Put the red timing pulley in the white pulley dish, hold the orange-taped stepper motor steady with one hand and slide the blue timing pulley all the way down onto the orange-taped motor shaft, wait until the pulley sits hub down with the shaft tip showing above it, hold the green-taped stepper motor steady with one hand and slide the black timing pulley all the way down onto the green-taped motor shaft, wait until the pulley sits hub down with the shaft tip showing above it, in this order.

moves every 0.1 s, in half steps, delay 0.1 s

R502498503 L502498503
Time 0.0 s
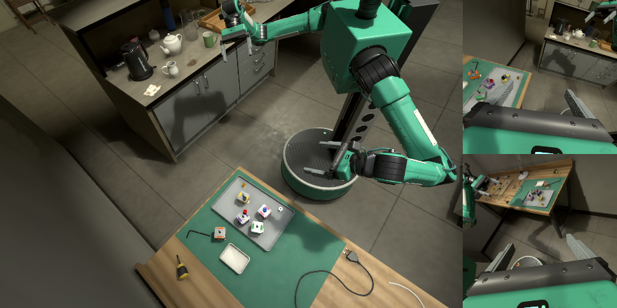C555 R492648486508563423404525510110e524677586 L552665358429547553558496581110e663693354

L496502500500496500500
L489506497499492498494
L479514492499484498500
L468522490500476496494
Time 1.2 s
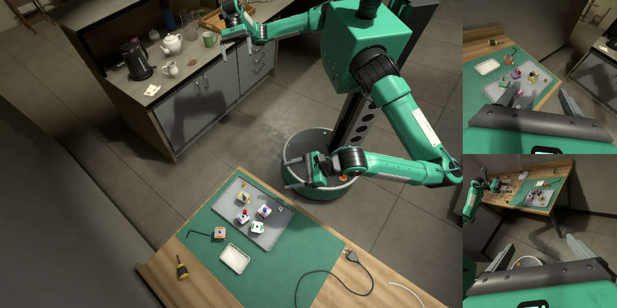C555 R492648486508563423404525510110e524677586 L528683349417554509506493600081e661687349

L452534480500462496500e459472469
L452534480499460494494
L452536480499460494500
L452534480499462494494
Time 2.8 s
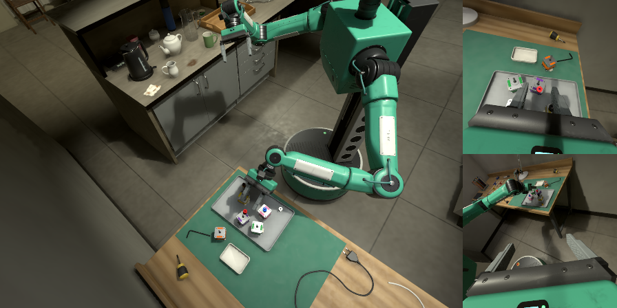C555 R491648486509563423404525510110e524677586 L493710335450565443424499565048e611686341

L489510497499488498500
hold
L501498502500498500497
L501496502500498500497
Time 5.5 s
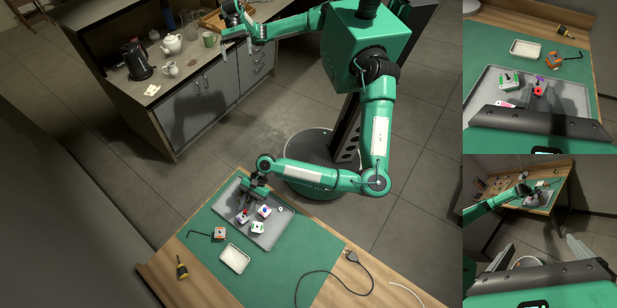C555 R492648486508563423404525510110e524677586 L490721332455565439420500559031e605690343

L503496501500500500469
hold
hold
hold
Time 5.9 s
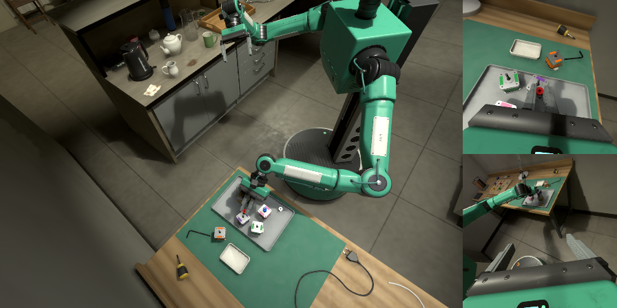C555 R492648486508563423404525510110e524677586 L490721332455566439420500559015e605690343

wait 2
R503504489498500501496 L502488503
R502510473499498503489 L502474503
R503518456498498504500 L501454502
R503524444498498504489 L501444497
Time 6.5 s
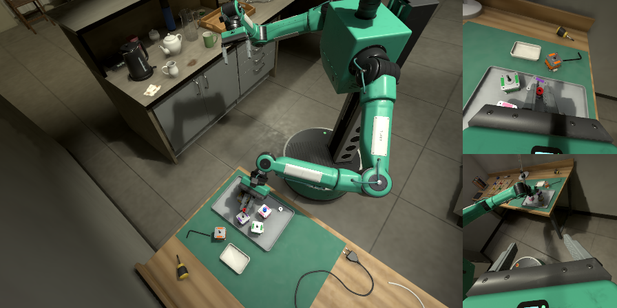C555 R491650482508563423403524509099e524677584 L490718332455566439420500559015e605689343

R504532431497496507500 L493464478500506500500
R504534420497496507489 L486494455501512502500
R504536412497496507500 L481508432501516502500
R504538412495496508489 L476512416500520500500
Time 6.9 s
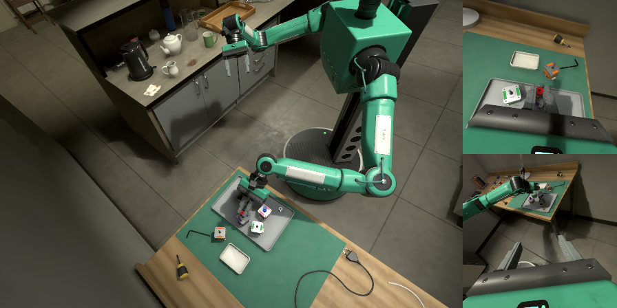C555 R491658465508562422402520506077e523680574 L487713325452566442423500564015e605685341

R505538414495496508500e502522435 L473514408500522500500
R503538415495496508490 L472514407499524503500
R503538415496498509500 L472514407499526503500
R503534418497498507493 L474516410500524500500
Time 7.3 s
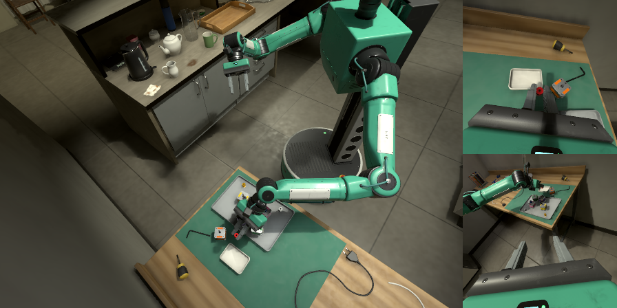C555 R492667446507560421401515502056e522684561 L481716305443566451435500576015e606681339

R503528430497498507500 L481528432500518500500
R503524444497498507497 L488544458498512501500
R503518460498498504500 L496546482
R503510475 L501538497
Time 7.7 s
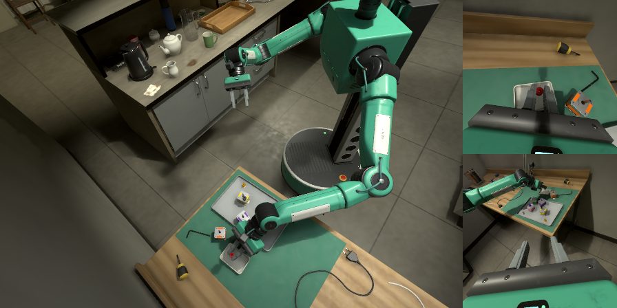C555 R492673431506559420401511500046e523686550 L477724291437566458444500583015e601682341

R503502489498500501500 L502530503
L502522503
L502512503
hold
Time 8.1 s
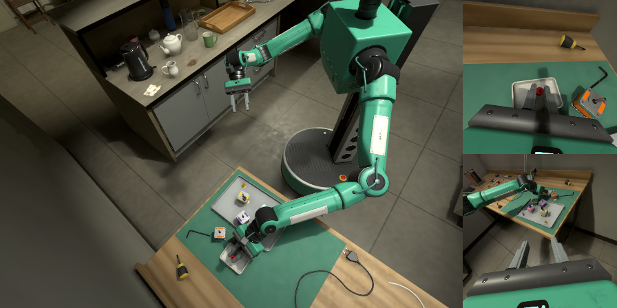C555 R492674428506559419401510500046e523686547 L477731291437565457444500583015e600685342

hold
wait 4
R502496503
hold
hold
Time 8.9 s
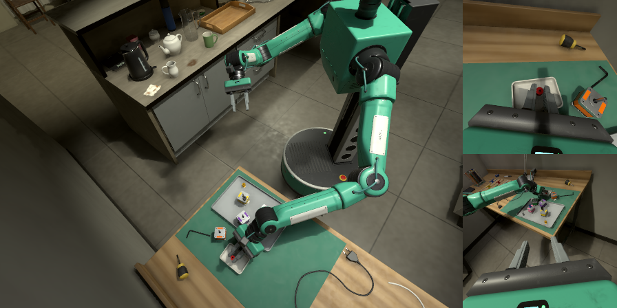C555 R492674428506559419401510500046e523686547 L477731291437565457444500583015e600685342

hold
L501500502500500500515
L501500502500500500510
hold
R504498502
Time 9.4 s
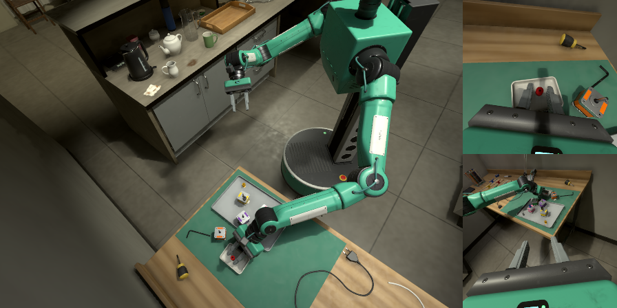C555 R492674428506559419401511500046e523686547 L477731291437565457444500583025e600686342

L504488502
L504476502
L502462503
L501446502
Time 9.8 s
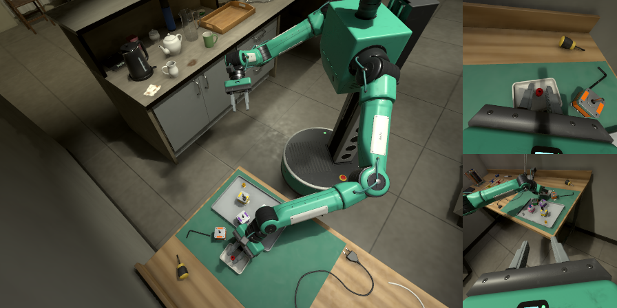C555 R492674428506559419401510500046e523686547 L477729291437565457444500583025e600685342

L512448511501504502507
L527466532499512503500
L543482553498518504516
L558484570499524506500
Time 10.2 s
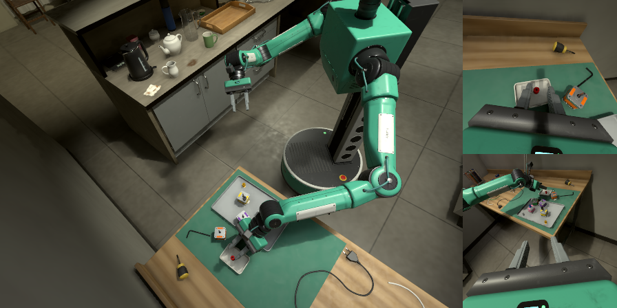C555 R492674428506559419401511500046e523686547 L480720295434564461449500586042e606679339

L566482582499530506514
L568480585497532507500e566370470
L565480584497530507513
Re499498494 L559482586499528506500e512342493
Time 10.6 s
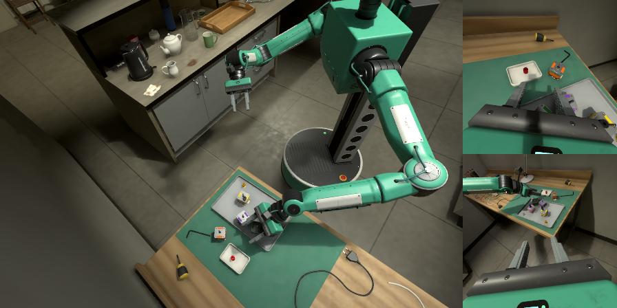C555 R492674428506559419401510500046e523686547 L494717313424560475469500595069e623659332

L556486581500528504509e511390503
L549488559500522504500e522438505
L540490545499516503500e519470504
R503498501 L536494541501514502504e525490503
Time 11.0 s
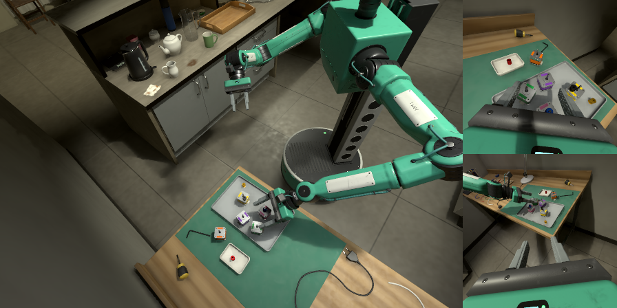C555 R492674428506559419401511500046e523686547 L505715328420559489486500599080e627633331

L531492537501514502500e530500502
L526494533499512503500e524508501
R502498503 L518496524498508501500e517506501
hold
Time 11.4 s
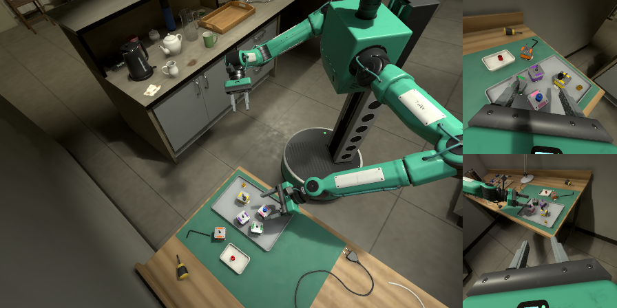C555 R492674428506559419401511500046e523686547 L511714335418557496494499600084e633632332

hold
hold
L504498502
hold
hold
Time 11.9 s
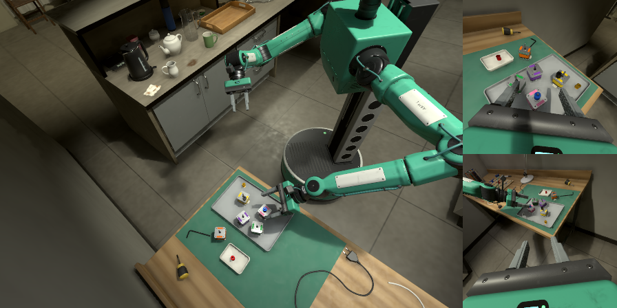C555 R492674428506559419401511500046e523686547 L511714335418558496495500600084e634632332

L501500502500500500493
L501510502500502500500
L499524503500506500485
L499536503498508501500
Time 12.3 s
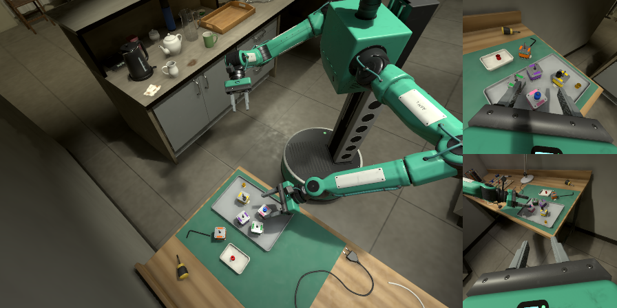C555 R492674428506559419401510500046e523686547 L511715335418558497496500600077e634633332

L501542502498508501500
L499532503
L502524503
L502520503
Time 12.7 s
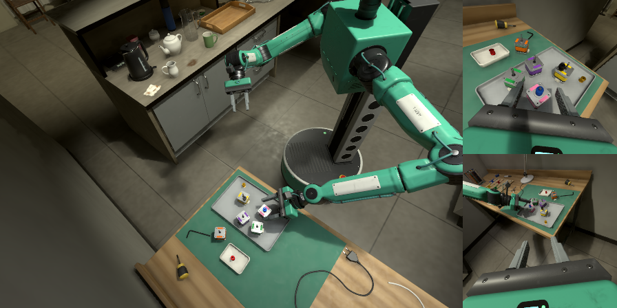C555 R492674428506559419401511500046e523686547 L511723335418557501501500600068e633640331

L502520503
L503518501
Re501500494 L503516501498500501500e498524501
L501510502e497520502
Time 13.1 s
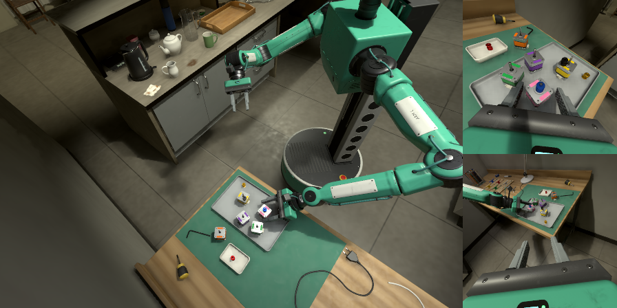C555 R492674428506559419401511500046e523686547 L511728335418558501501500600068e633645331

hold
hold
hold
hold
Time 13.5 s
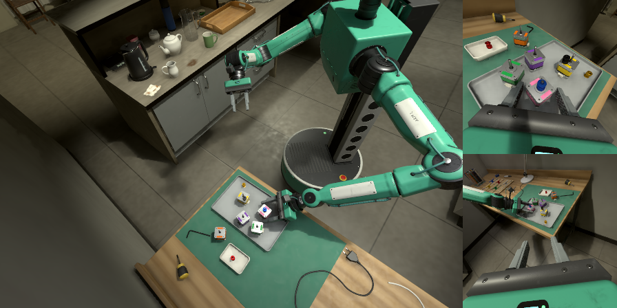C555 R492674428506559419401511500046e523686547 L510730335418557501501500600068e633647331

L501496502500500500460
L501498502500500500460
L502498503500500500460
L504498502500500500490
L503498501500500500490
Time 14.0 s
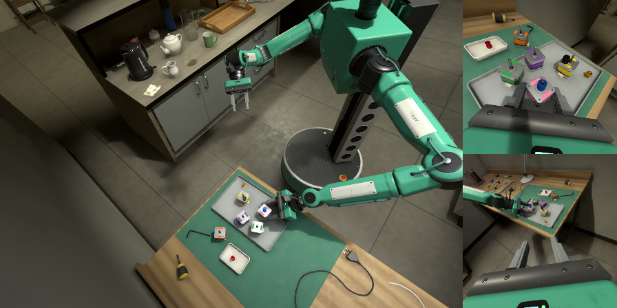C555 R492674428506559419401510500046e523686547 L510730335418557501501500600054e633647331

L503498501500500500490
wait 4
R503504489 L501492502
R503512475499498503500 L501484502
R506520456499496506500 L502474503500502500500
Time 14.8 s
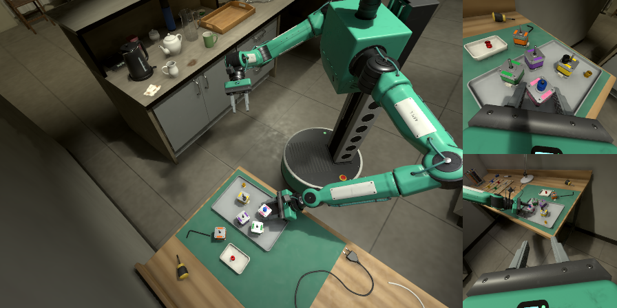C555 R492675426506559419401510500046e523686546 L511729335418557501501500600054e633647331

R507524444497498507500 L503466508
R506530430496498505500 L497462521500504500500
R505536421497496507500 L488458541500506500500
R507540418497496507500e521502425 L481456559500510500500
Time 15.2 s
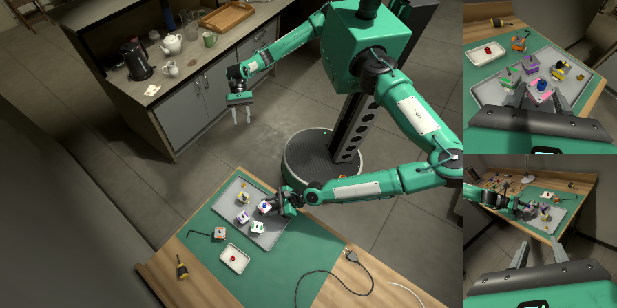C555 R492682412506558419400506497046e525686537 L510723338418558502503500600054e635644331

R508538419497496507500e526502425 L476450574501512502500
R506532430497496507500 L473450585501514502500
R504526443497498507500 L469452593498516501500
R503518460 L466464597500516500500
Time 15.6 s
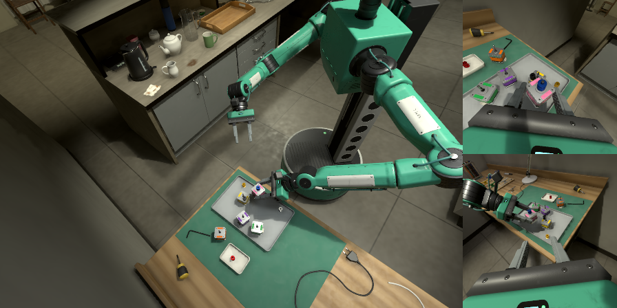C555 R493690395506557418400502493046e530686522 L504713354419557510512500599054e633643331

R505510473498500504500 L466472600501516502500
R501504487 L468484600501518502500
L469494597500518500500
R502498503500500500500 L473502585500514500500
